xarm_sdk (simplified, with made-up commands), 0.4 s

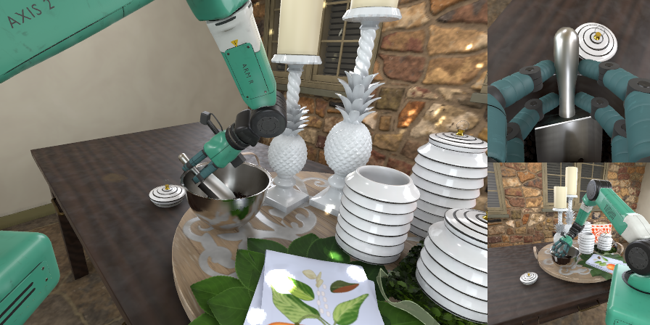R 530 -194 174, 34 67 -66, 93 -35 13, 20, tips 18 -19 146, 18 16 146, -18 12 147, -18 -17 147. Camera -94 -330 449, 93 2 -37, 4 -100 3
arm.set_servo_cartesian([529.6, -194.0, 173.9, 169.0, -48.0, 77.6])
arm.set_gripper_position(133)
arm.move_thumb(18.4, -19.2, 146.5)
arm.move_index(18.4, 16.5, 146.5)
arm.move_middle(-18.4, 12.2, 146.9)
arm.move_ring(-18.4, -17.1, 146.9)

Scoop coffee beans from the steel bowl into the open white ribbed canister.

arm.set_servo_cartesian([529.5, -193.9, 173.9, 168.9, -48.0, 77.7])
arm.set_gripper_position(4)
arm.move_thumb(18.4, 7.3, 134.3)
arm.move_index(18.4, -19.4, 126.3)
arm.move_middle(-18.4, -20.2, 126.2)
arm.move_ring(-18.4, 20.4, 126.6)
